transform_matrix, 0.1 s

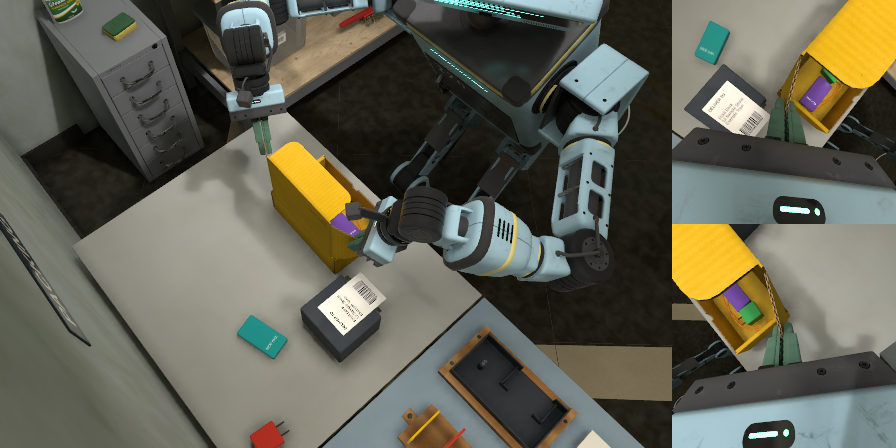R 585 -148 169, 25 46 -85, 87 -49 -1, 2. L 595 142 173, 23 -46 -86, -88 -47 1, 2. Base. Camera 931 468 1116, -31 -36 -88, -75 66 0
right matrix: 0.419 0.873 0.250 0.585 0.743 -0.488 0.457 -0.148 0.521 -0.006 -0.853 0.169; gripper: 0.002
left matrix: 0.406 -0.884 0.231 0.595 -0.757 -0.467 -0.458 0.142 0.513 0.011 -0.859 0.173; gripper: 0.002
base: 0.000 0.000 0.000

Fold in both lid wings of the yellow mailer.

right matrix: 0.534 0.785 0.313 0.578 0.671 -0.619 0.408 -0.144 0.514 -0.008 -0.858 0.168; gripper: 0.000
left matrix: 0.517 -0.805 0.291 0.588 -0.685 -0.593 -0.424 0.136 0.514 0.020 -0.858 0.172; gripper: 0.000
